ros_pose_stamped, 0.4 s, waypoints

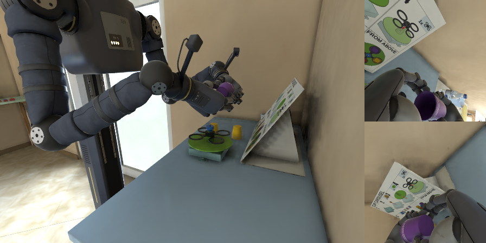R 492 13 258, 0 100 0, 77 0 -64, 32, tips 15 24 124, 24 71 125, 6 71 125, -10 43 56, -22 42 51. L 493 56 259, 0 -100 0, -77 0 64, 49, tips 15 -14 124, 23 -78 125, 6 -79 125, -10 -40 66, -21 -39 60. Base. Camera 634 -495 336, -46 83 -30, 88 47 -4
right_pose: {position: {x: 0.4916, y: 0.0126, z: 0.2578}, orientation: {x: -0.641, y: -0.299, z: -0.298, w: 0.641}}
right_gripper: {position: 0.0324}
right_thumb: {thumb_x: 0.0154, thumb_y: 0.0240, thumb_z: 0.1236}
right_index: {index_x: 0.0243, index_y: 0.0714, index_z: 0.1249}
right_middle: {middle_x: 0.0057, middle_y: 0.0714, middle_z: 0.1247}
right_ring: {ring_x: -0.0103, ring_y: 0.0433, ring_z: 0.0556}
right_little: {little_x: -0.0218, little_y: 0.0418, little_z: 0.0508}
left_pose: {position: {x: 0.4931, y: 0.0562, z: 0.2591}, orientation: {x: 0.640, y: -0.299, z: 0.299, w: 0.641}}
left_gripper: {position: 0.0487}
left_thumb: {thumb_x: 0.0147, thumb_y: -0.0144, thumb_z: 0.1244}
left_index: {index_x: 0.0234, index_y: -0.0777, index_z: 0.1252}
left_middle: {middle_x: 0.0059, middle_y: -0.0787, middle_z: 0.1251}
left_ring: {ring_x: -0.0099, ring_y: -0.0398, ring_z: 0.0658}
left_little: {little_x: -0.0215, little_y: -0.0387, little_z: 0.0597}
base: {forward: 0.0000, left: 0.0000, turn_left: 0.000}

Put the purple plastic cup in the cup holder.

right_pose: {position: {x: 0.4915, y: 0.0128, z: 0.2578}, orientation: {x: -0.641, y: -0.299, z: -0.299, w: 0.641}}
right_gripper: {position: 0.0175}
right_thumb: {thumb_x: 0.0160, thumb_y: 0.0344, thumb_z: 0.1216}
right_index: {index_x: 0.0234, index_y: 0.0659, index_z: 0.1243}
right_middle: {middle_x: 0.0055, middle_y: 0.0648, middle_z: 0.1228}
right_ring: {ring_x: -0.0106, ring_y: 0.0436, ring_z: 0.0554}
right_little: {little_x: -0.0214, little_y: 0.0417, little_z: 0.0507}
left_pose: {position: {x: 0.4925, y: 0.0557, z: 0.2590}, orientation: {x: 0.640, y: -0.299, z: 0.299, w: 0.641}}
left_gripper: {position: 0.0262}
left_thumb: {thumb_x: 0.0158, thumb_y: -0.0300, thumb_z: 0.1223}
left_index: {index_x: 0.0235, index_y: -0.0704, index_z: 0.1242}
left_middle: {middle_x: 0.0059, middle_y: -0.0719, middle_z: 0.1235}
left_ring: {ring_x: -0.0099, ring_y: -0.0404, ring_z: 0.0633}
left_little: {little_x: -0.0210, little_y: -0.0391, little_z: 0.0572}
